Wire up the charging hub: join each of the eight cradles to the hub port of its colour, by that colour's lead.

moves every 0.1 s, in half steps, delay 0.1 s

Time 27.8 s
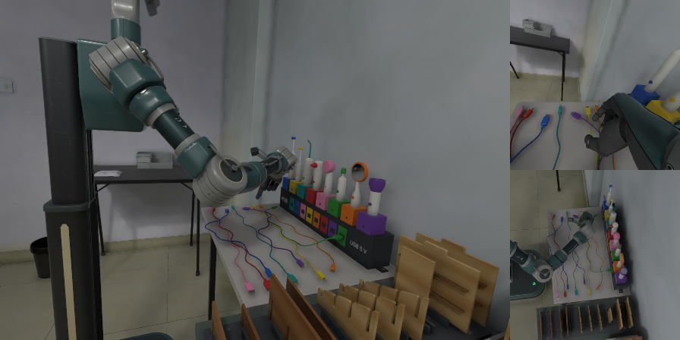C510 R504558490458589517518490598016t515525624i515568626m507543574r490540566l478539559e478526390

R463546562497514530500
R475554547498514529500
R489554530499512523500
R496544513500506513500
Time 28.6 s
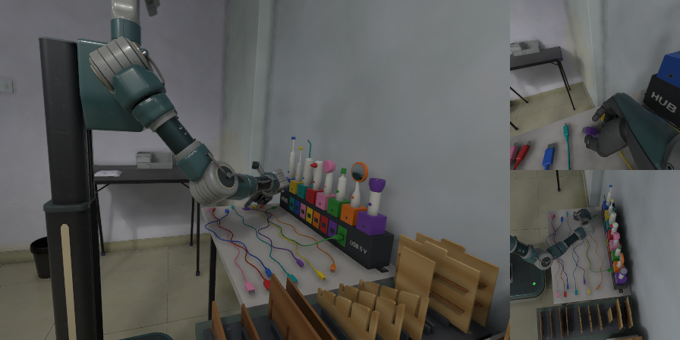C510 R497573503438576522530498595016t515525624i515568626m507543574r490540566l478539559e473531403

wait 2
R499504502498502499500
R501508502498504499500
R501508502
R499510502
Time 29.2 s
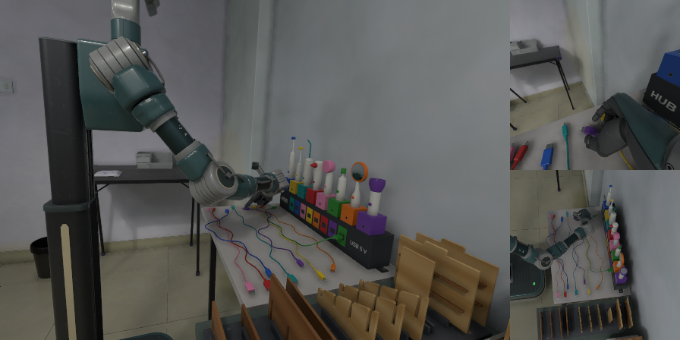C510 R497575504439576522532498595016t515525624i515568626m507543574r490540566l478539559e473531404

R499510502
R498512501
R498510501
R498510499
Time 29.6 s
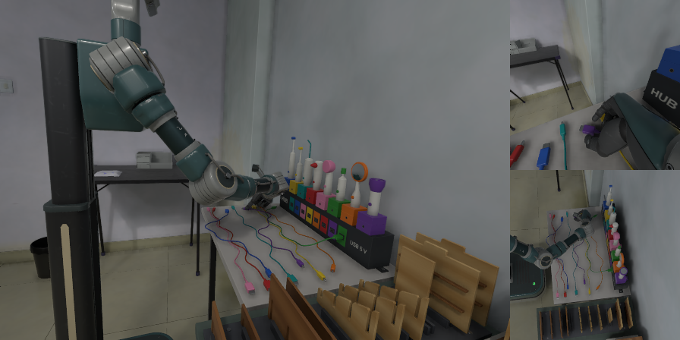C510 R497577504439576522532498595016t515525624i515568626m507543574r490540566l478539559e472531405

R498508499
R498506501
R498498501
R496498501
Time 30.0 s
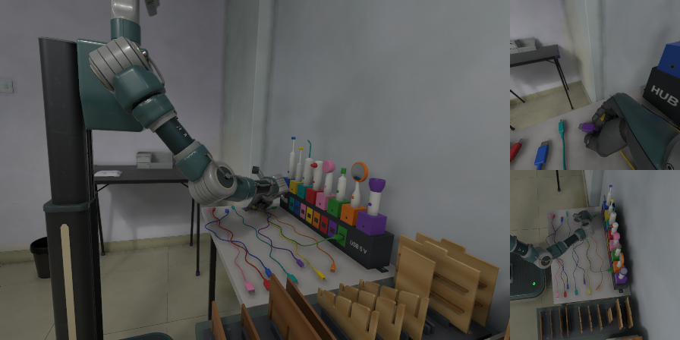C510 R498578504439576522532498595016t516525624i515568626m507543574r490540566l478539559e472531405

hold
hold
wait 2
R499504502502500499500t500504501i500495500
R499508502t500504500i500494500
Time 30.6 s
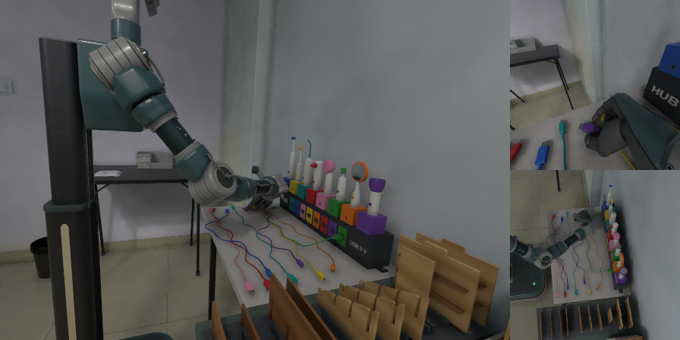C510 R498578504439576522532498595015t515525624i515568626m507543574r490540566l478539559e472531405

Rt499505500i500494500
R497508503t498506500i501494500
Ri501493500
Rt498506500i501493500
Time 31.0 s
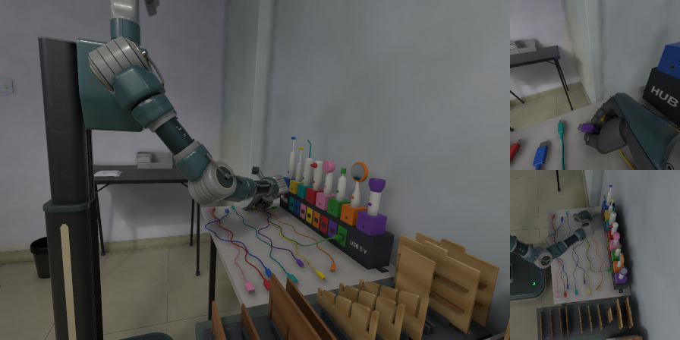C510 R498578504439576523532497595007t518530625i516561626m507543574r490540566l478539559e472531406

Rt497507499
Rt497506498i500494498
Rt498510497i501490496m500500498r500500498l501500499
R496504499t499513495i502486494m500500497r500500497l501500497
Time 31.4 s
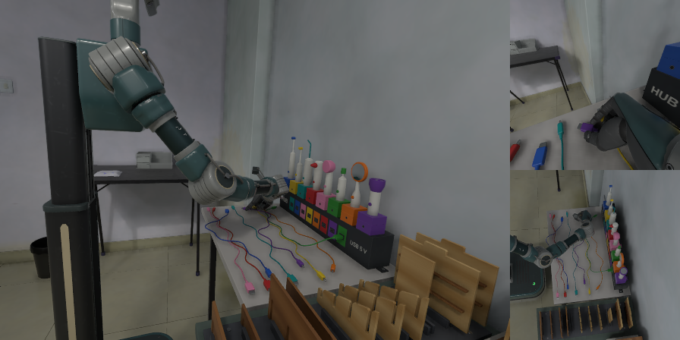C510 R498578504439576523532497595005t518531625i516559626m507543574r490540566l478539559e472531406

R498490493i502487495m500500497
R501470490500502500500m500500497r500500497l501500497
R504450487500512500500t499511497i501490497m500500497r500500497
R505442483500524500500t499507498i501493498m500500497l500500498
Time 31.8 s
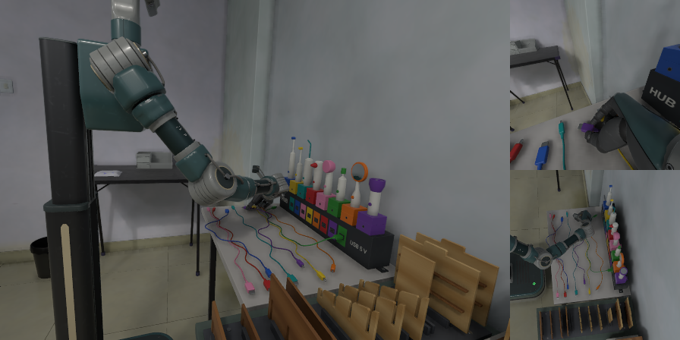C510 R499574503440576524534497594004t517532624i516558626m507543570r490540562l479539556e472532401

R506438481500534500500t500506499i501494499m500500497r500501497l500500498
R506434481502538501500i501494498m500500497r500501498l500501499
R506432479502538501500i501493498m500501498r499501499l500501499
R507432477501538502500r499501500
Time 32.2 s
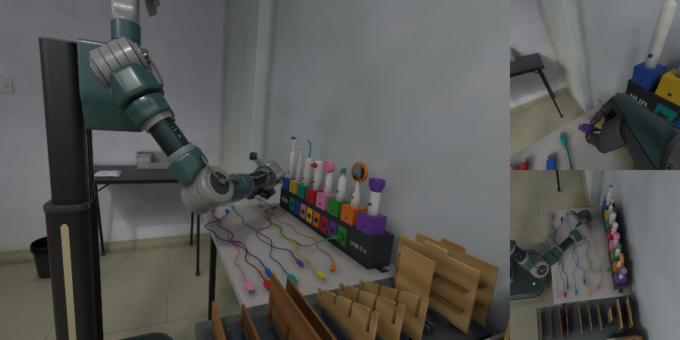C510 R500562499447576537553496584005t516531625i516559626m507544567r491541559l479540554e471533391

R507434477499538502500t501508498
R508436475499538502500t501509498i501492498
R511438472499540502500t501510497i501491497m500500499r500501499
R512438468500540500500t501510497i502489496m500500498r500501498l500501499
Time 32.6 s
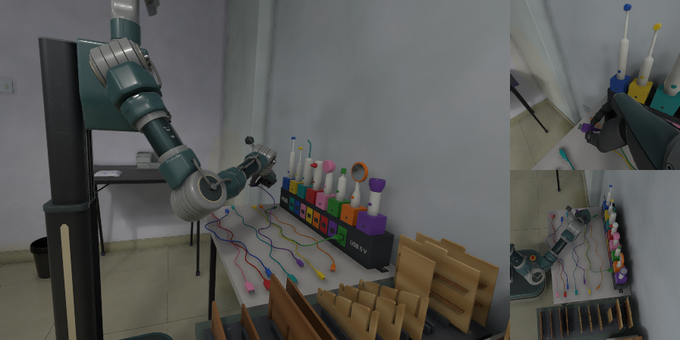C510 R504546493461575553578497563005t516532625i516559626m507545566r490542559l479541553e467534380

R512442466502538501500t501511497i502488496l500501498
R515446463501538502500t501513496i502487495m500500498r500501498
R520456456499538502500i502488496
R521466450500538500500
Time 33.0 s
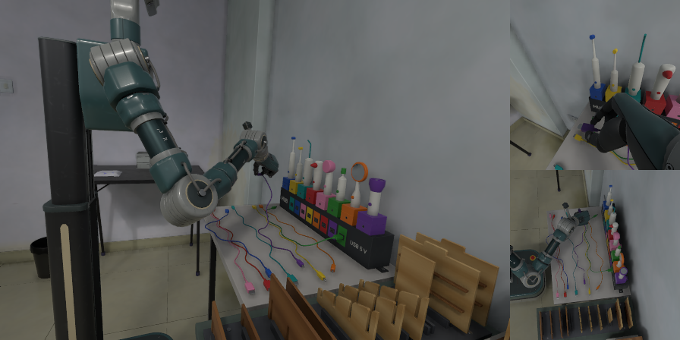C510 R508534485477574563593497537005t517532625i516558626m507545564r490543557l478542551e462536378

R526482443500538500500
R526498441500538500500
R526506441500538500500
R526508441499538502500
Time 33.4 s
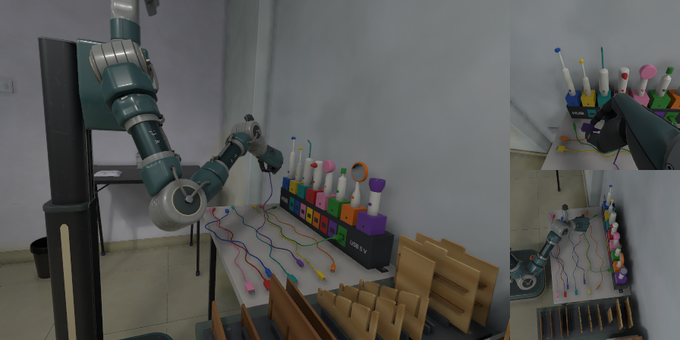C510 R515531473496574567600497509004t517532624i516558626m507545563r490543556l478542551e456539374

R528508442498538501500
R528508442498538499500
R528508442500540500500
R529508444500540500500e477508499
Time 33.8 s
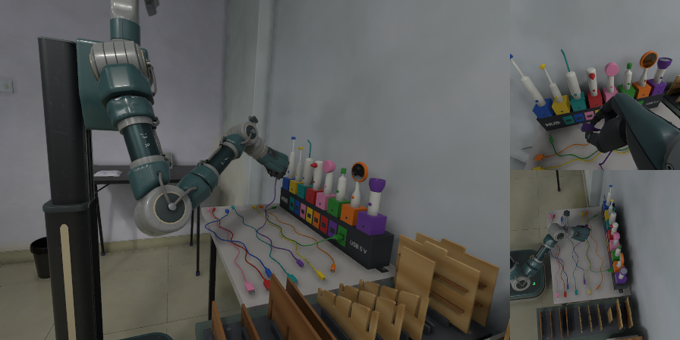C510 R522533459514574565598498480004t517532624i516558626m507545563r490543556l478542551e449541373

R529508444500538500500e485506502
R531508445500538500500t502510497i502489496e485508508
R533514447500540500500t502507499i501493498e485510514
R533522452498540499500t501506499m500500501r500500501l500500501
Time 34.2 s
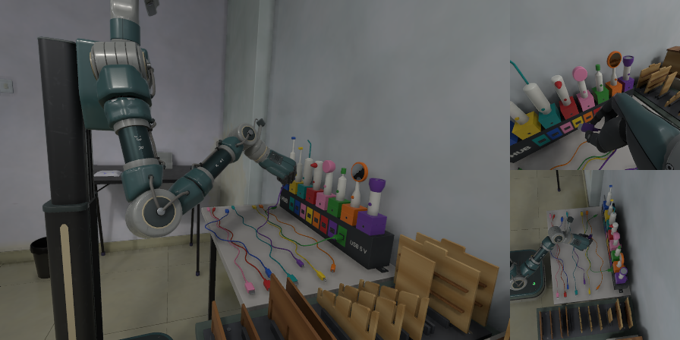C510 R530535446533574559588499453005t517532625i516558626m507545563r490543556l478542551e446543374

R535532460498538499500t500508498i501492498
R537540467500538500500t500509497i501491497
R537546474500540500500t500508498i501492498
R535550479500540500500t500506498i501493497m500500501r500499501e499508544
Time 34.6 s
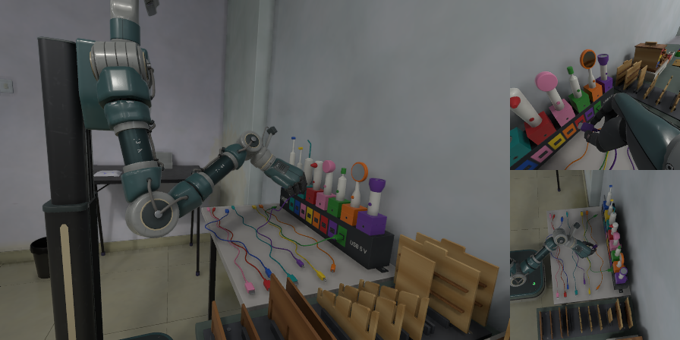C510 R539543437548574547571500429005t518532625i516559626m507545564r490543557l478542552e443545382

R533554487499538502500t499508498i501492497l501499501e512502537
R533556489499538502500t500507498i501493498e525496528
R531556493500540500500e533492529
R531558495500538500500t500506498i501494498m499500501e540488527
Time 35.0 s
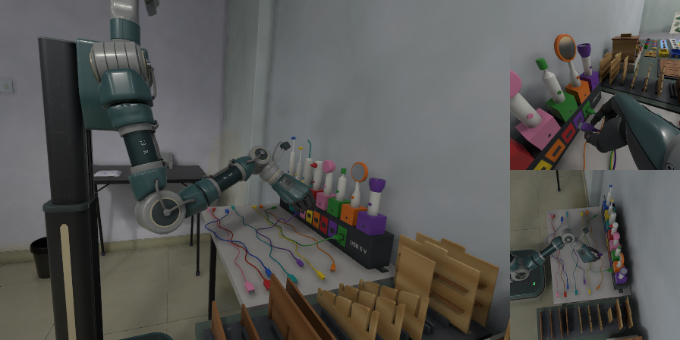C510 R547555433559575532547500412005t518531625i516559626m507545565r490542558l479541553e448545389

R526552497500534500500i501493498r500500501e543486523
R521544498500528500500t500507499e540484520
R515534498500516500500t500506499e530488511
R511524499l500500501e521490500
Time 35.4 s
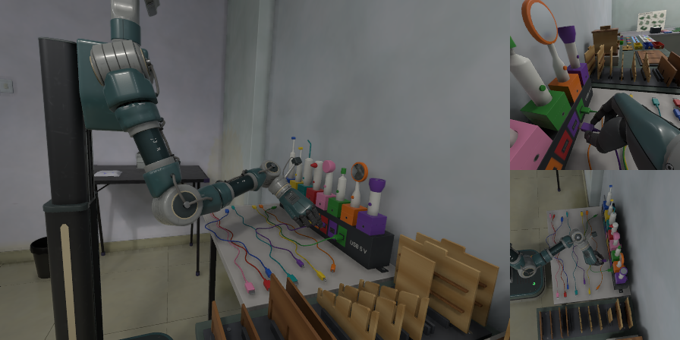C510 R553565432564574518527501404005t518531624i516559626m506545566r490542559l479541553e454543392

R504512499m500499501
hold
hold
R498498501
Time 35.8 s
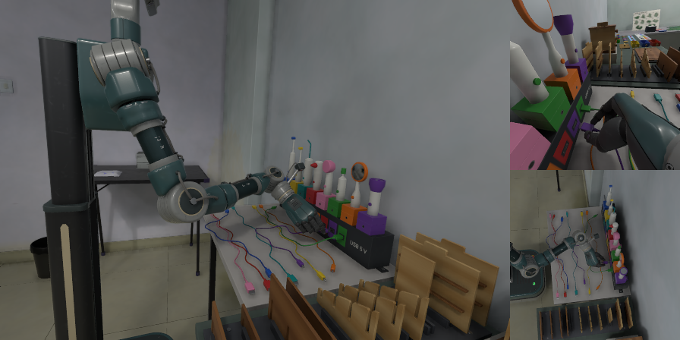C510 R555568432565574517525501403005t518531625i516559626m506544567r490542559l478541554e456541392

Rt500508498i501492498
R504500499498496501500t500509497i502491497m500501499r500500499l500500499
R509500498497490503500i502490497m500501498r500501498l500501498
R510500501
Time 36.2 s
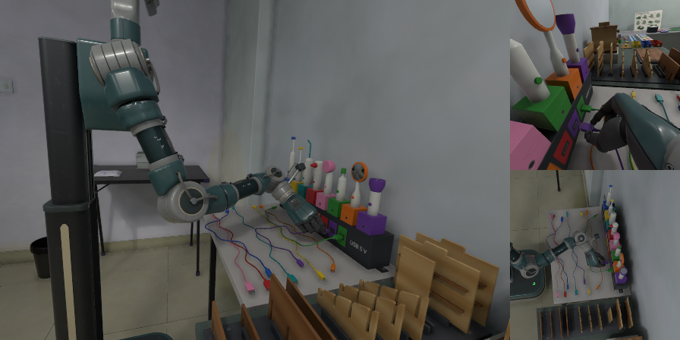C510 R556569432563576518528500404005t518531624i516558626m506544566r490542558l478541553e457541391

R510498503m500500498r500501498
R509498505t500510498l500500499
R507498504i501491497
R503498503
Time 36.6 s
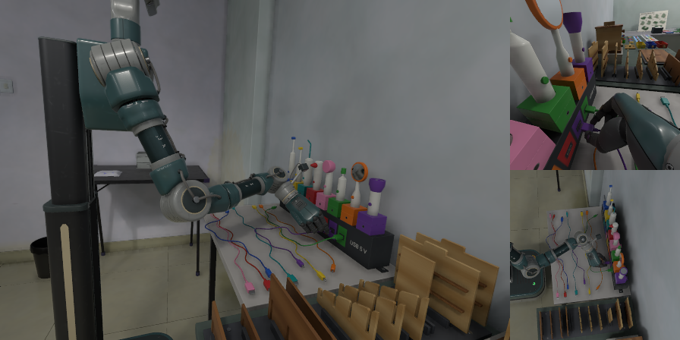C510 R558569432562576519529500404005t517532625i516558626m506544564r490543557l478541551e458540392

Rt502511497i502489496m500501499
Rt502513496i502486495
Rt503515495i502485494
Rt503519493i503481492
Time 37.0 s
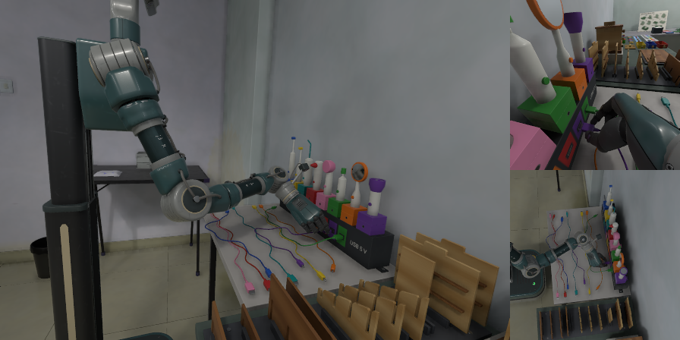C510 R558569432562576519529500404005t517532625i516558626m506545563r490543557l478541551e458540392

R503498505t504528489i505472487
R507498506500502500500t504529488i506471486
R508498509500506500500t504529488
R509498511501506498500r499500499
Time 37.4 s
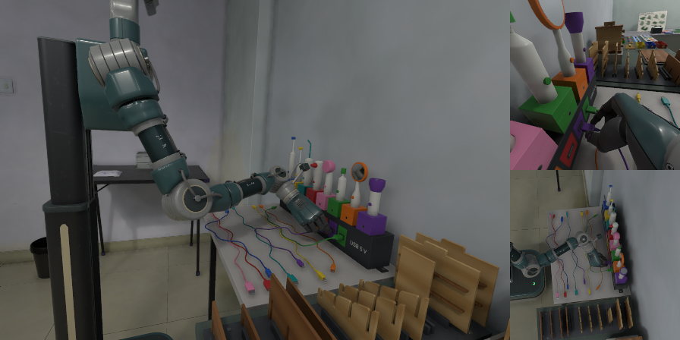C510 R559569432562576517527500404004t516533624i516558626m506545563r490543557l478541551e459540394

hold
hold
R507500506500500500500
hold
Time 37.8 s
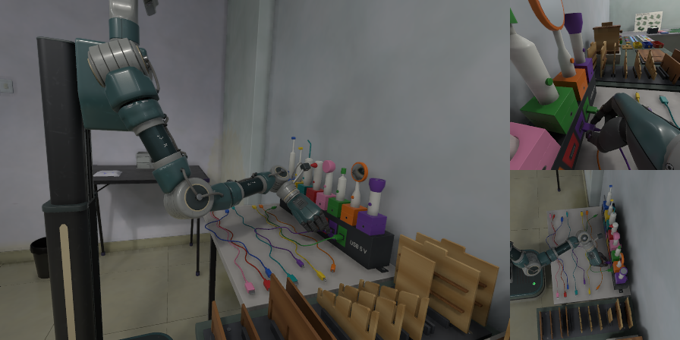C510 R559569433563576516525500403003t516533624i516558626m506545563r489543556l478541551e460540395

hold
R508500509501500498500
R512500510501502498500
R515500513501504498500
R516500515501504498500t507528488
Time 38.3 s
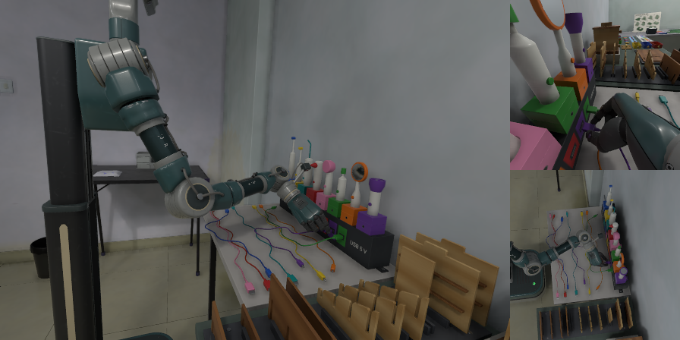C510 R559569433563576515524500403003t516533624i516558626m506545563r489543556l478541551e460539396

R518502516501504498500t503528488
R516502517501504498500
hold
R512500516502500499500
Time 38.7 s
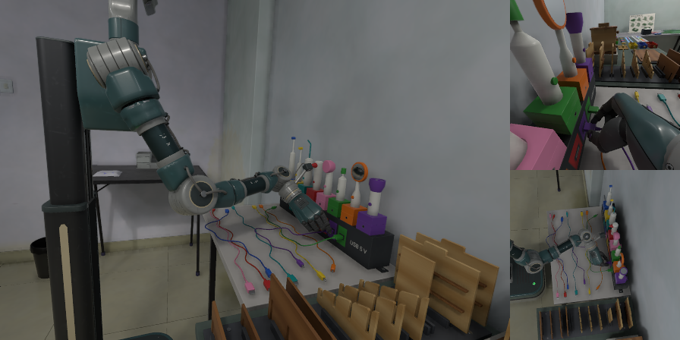C510 R561569434564576512520499402002t512536623i515561626m506545563r489543556l478541551e462538400

R511500514
hold
hold
R512500516500502500500
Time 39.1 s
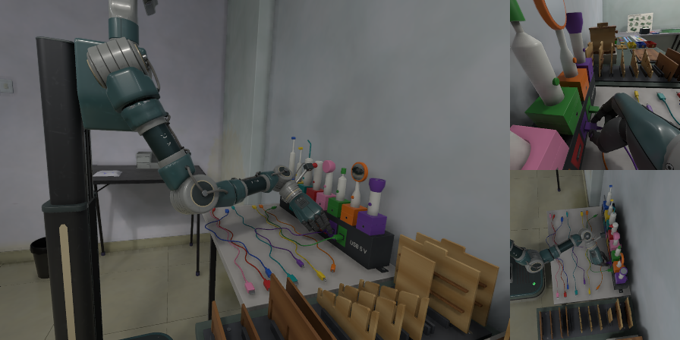C510 R561569434564576512519500402001t512537623i515561626m506545563r489543556l478541551e462538400

R513498519501504498500
R514498517501502498500
hold
hold
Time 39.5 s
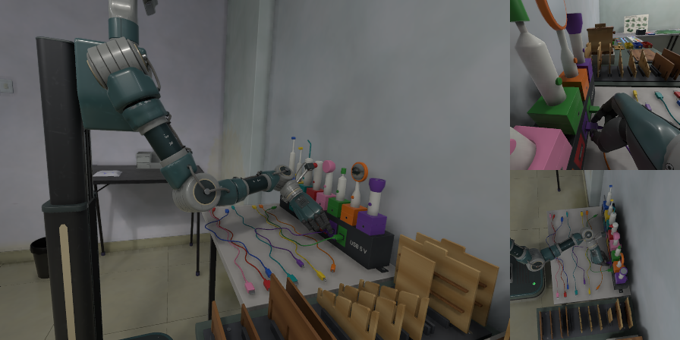C510 R561569434564576509516499401001t510538622i515563627m506545563r489543556l478541551e463538402

R503498503t506518493i505473489
R495498494t502506498i501491497
R497498495t499500500i500501500
Rt499500500i500502500
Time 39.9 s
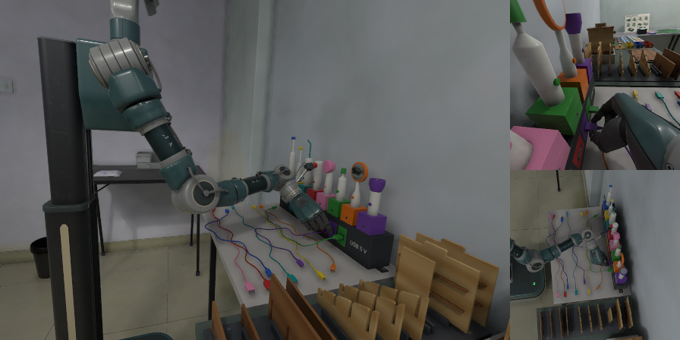C510 R561569434564576511517500401002t511537622i515563626m506545563r489543556l478541551e462538401

Rt500499500i500502500
R496498499t501498500i500502500
Rt501494500i499505499m500500502r500499501l500499501
R494498498t504492501i500503499m500501504r500499502l501499504
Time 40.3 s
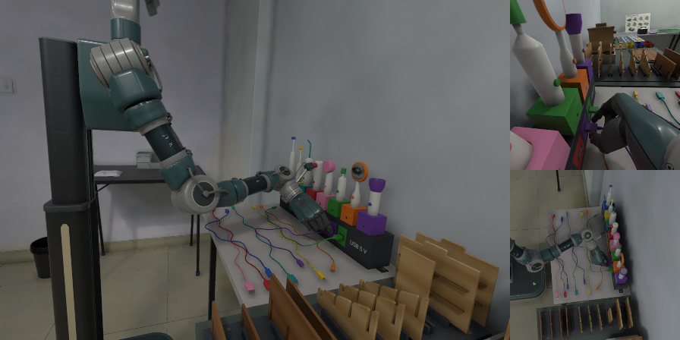C510 R561568434564576511517500401008t510533623i515567626m506545563r489542556l478541551e462539400

R486488498500498500500t504493501i500500499m500499505r500498506l501499503
R473476498500494500500t503497501m500498507r500499504l501499505e491508474
R458466500500484500500i500498500r501497504l501499504e479512458
R448460505500474500500t501500501m500499505r501498503l501499504e469514449
